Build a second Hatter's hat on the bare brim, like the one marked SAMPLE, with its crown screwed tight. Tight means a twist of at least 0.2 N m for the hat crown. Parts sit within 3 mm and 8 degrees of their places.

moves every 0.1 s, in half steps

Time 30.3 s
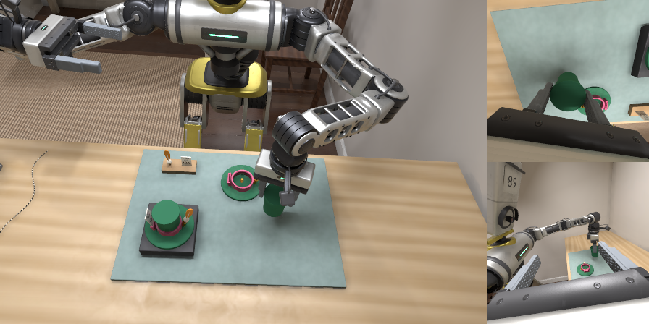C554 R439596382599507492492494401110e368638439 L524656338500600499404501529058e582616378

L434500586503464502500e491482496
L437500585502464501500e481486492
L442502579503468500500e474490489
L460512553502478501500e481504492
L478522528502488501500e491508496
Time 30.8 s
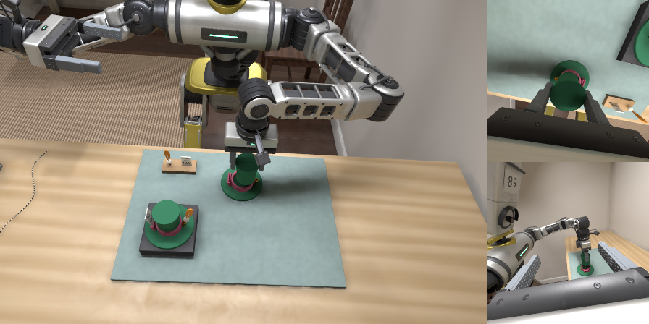C554 R439596382599507492492494401110e368638439 L509657358500600500400500500058e578614376

L490520510e497512498
L495508504500498500500e498508499
hold
L500502500
hold
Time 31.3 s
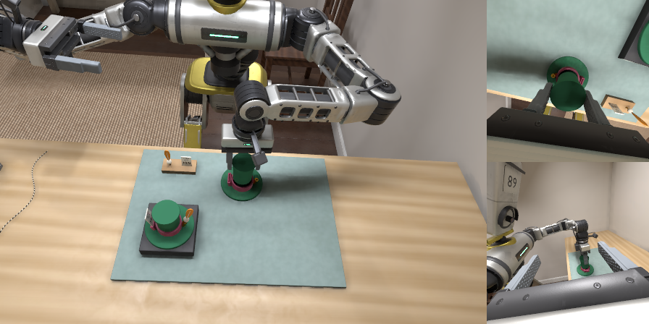C554 R439596382599507492492494401110e368638439 L508659359500600500400500498058e577615375

L500500500
L500500500
L501504498
L502508497
L502510497
L501510498
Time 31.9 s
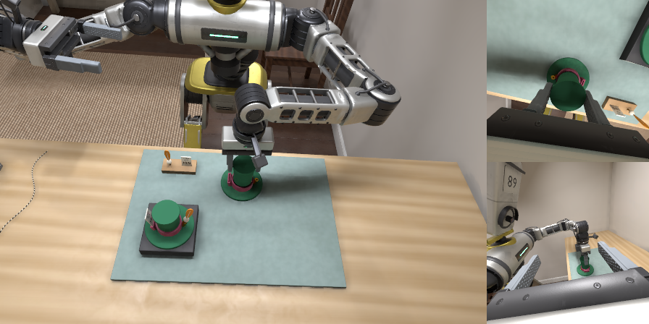C554 R439596382599507492492494401110e368638439 L508661359500600500400500498058e578616376

L499508502
L499506504
L499512504
L500518503500508500500
L500514500500544500500
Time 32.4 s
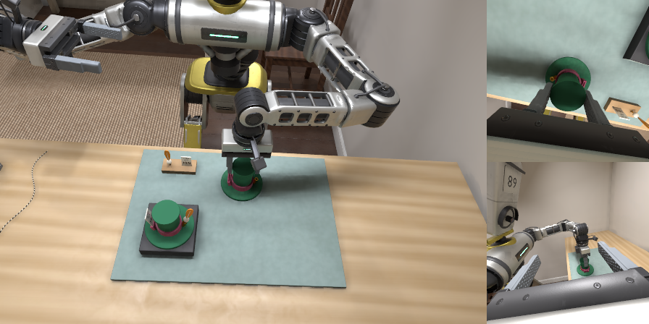C554 R439596382599507492492494401110e368638439 L508664359500600500400500500058e578618376

L500504500500582500500
L500502500500602500500
L500502500500606500500
L500502500500606500500
L500502500500606500500
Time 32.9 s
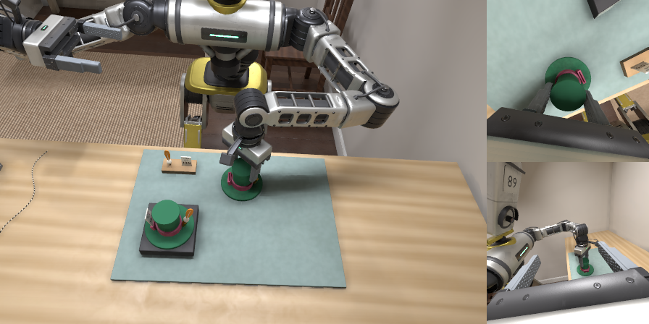C554 R439596382599507492492494401110e368638439 L508664360500600500436500577058e578618376

L500502500500606500500
L500502500500606500500
L500502500500606500500
L500502500500606500500
L500502500500606500500
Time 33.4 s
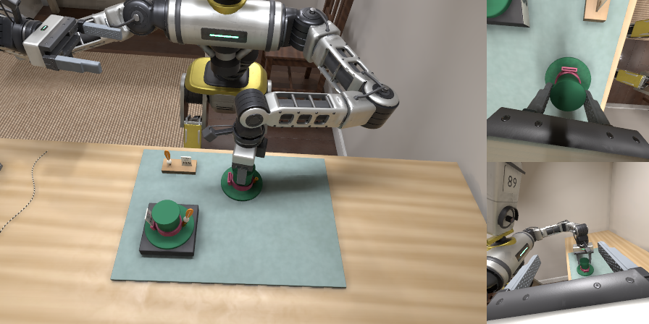C554 R439596382599507492492494401110e368638439 L508664359500600500527500596058e578619376

L500502500500606500500e500496500
L500502500500608500500
L500502500500608500500
L500502500500606500500
L500502500500604500500
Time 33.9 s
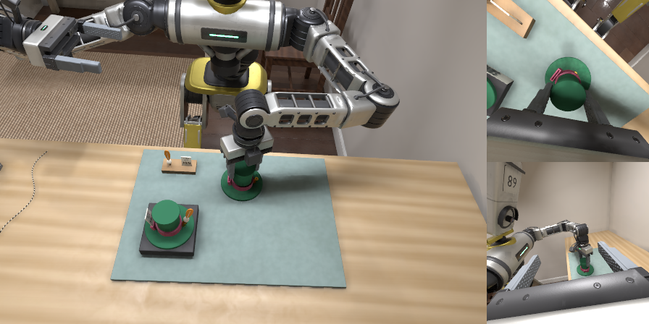C554 R439596382599507492492494401110e368638439 L508664359500600500595500530058e578618376

L502502501500604500500
L502502501500606500500
L502502501500606500500
L502504501498606499500
L502504501500606500500
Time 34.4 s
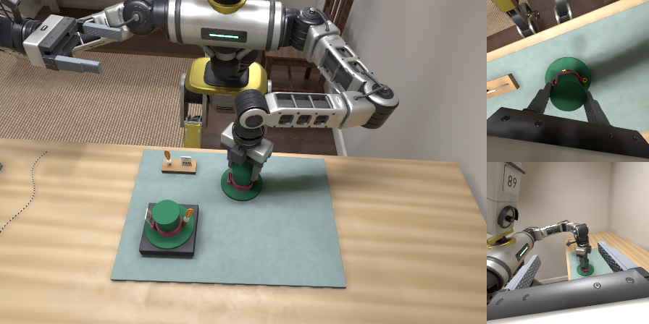C554 R439596382599507492492494401110e368638439 L508665359500600500578500438058e578619376

L502502501500598500500
L502502501500562500500
hold
hold
hold
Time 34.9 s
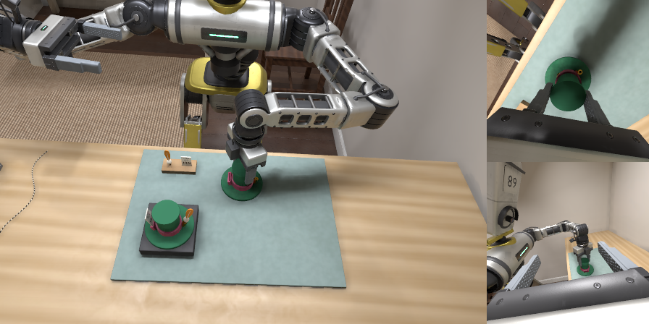C554 R439596382599507492492494401110e368638439 L508665359499600500542500409058e578619376

L502504501501500498514
L502504501501500498511
hold
hold
L500498500499476502500
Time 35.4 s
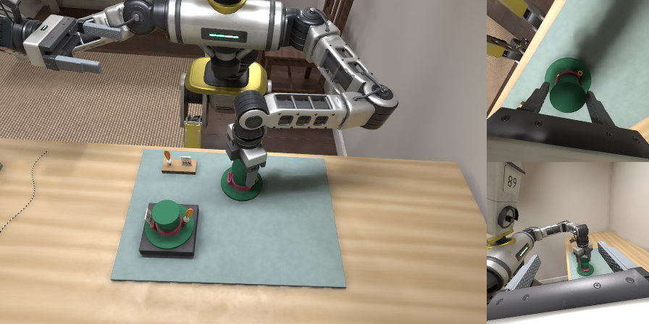C554 R439596382599507492492494401110e368638439 L508665360500600501542501409069e578619376

L500498500500432500500
L500500500500400500500e500494500
L498500499500390500500
L501500498500390500500
L500500500500390500500
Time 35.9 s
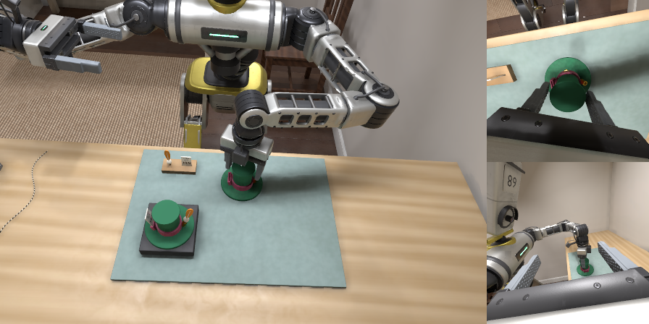C554 R439596382599507492492494401110e368638440 L508665359500600500595500470069e578618376

L500500500500390500500
L500500500500390500500
L500500500500390500500
L500500500500390500500
L500500500500390500500e498492499
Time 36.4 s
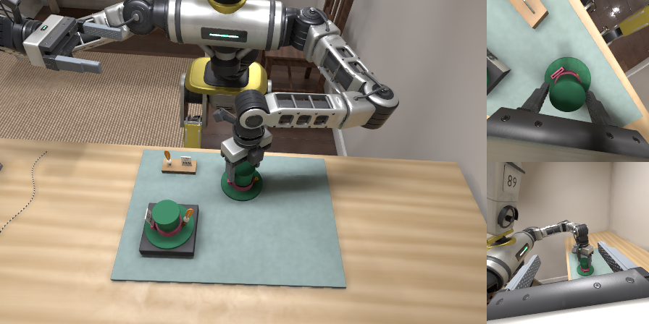C554 R439596382599507492492494401110e368638440 L508665360500600500575500566069e578619376

L500500500500390500500
L500500500500390500500
L500500500500390500500
L500500500500390500500
L500500500500390500500
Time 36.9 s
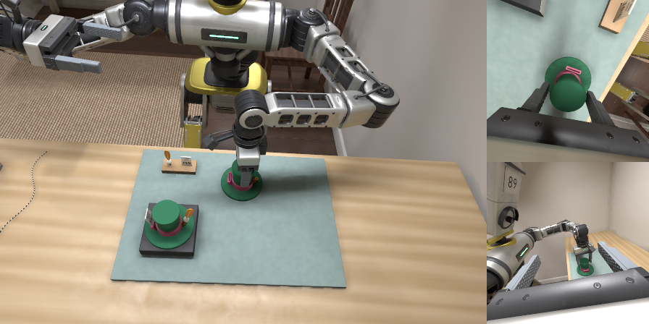C554 R439596382599507492492494401110e368638439 L508665359500600500483500598069e578618376

L500500500500390500500
L500500500500390500500
L500500500500390500500
L500500500500390500500
L500500500500390500500
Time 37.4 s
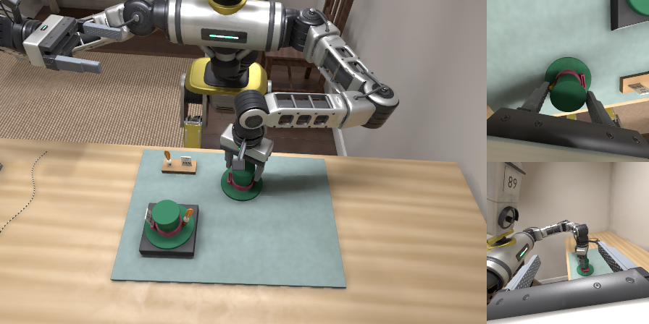C554 R439596382599507492492494401110e368638439 L508665359500600500407500536069e578618376

L500500500500390500500
L500500500500390500500
L500500500500390500500
L500500500500390500500e500494500
L500500500500390500500
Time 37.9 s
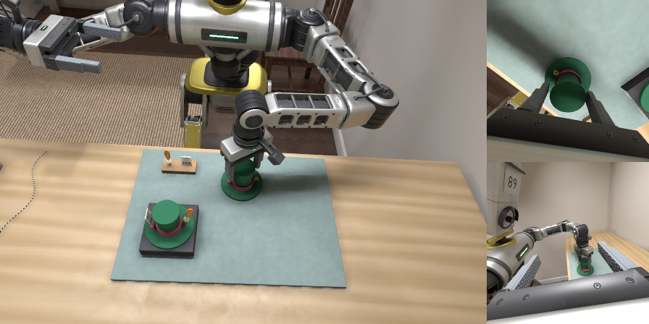C554 R439596382599507492492494401110e368638439 L508665359500600500415500448069e578618376

L500500500500388500500
L500500500500388500500
L500500500500414500460
L500500500500458500460
L500500500500488500460
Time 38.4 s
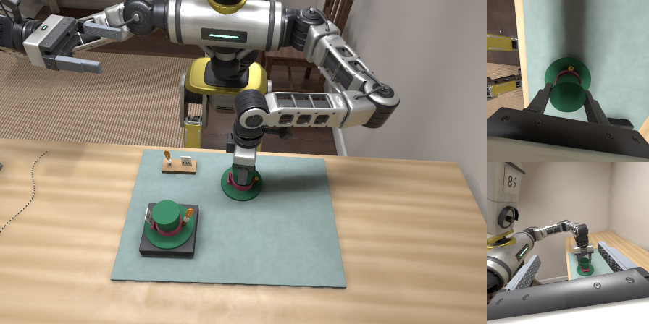C554 R439596382599507492492494401110e368638439 L508665359500600500489500401058e578618376

L500500500500500500490
L500500500500526500490
L500500500500570500490
L500500500500600500500
L500500500500608500500
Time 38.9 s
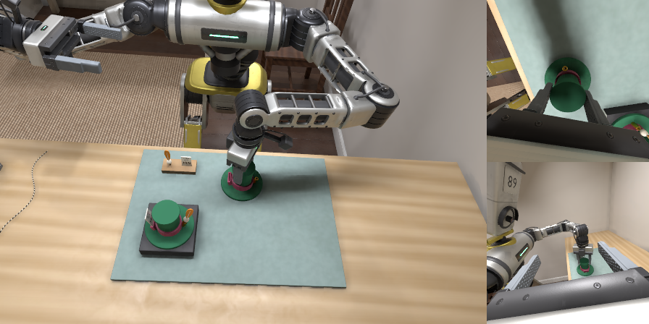C554 R439596382599507492492494401110e368638439 L508665359500600500448500414058e578618376

L500500500500610500500
L500500500500610500500
L500500500500610500500
L500500500500610500500
L502500501498612499500
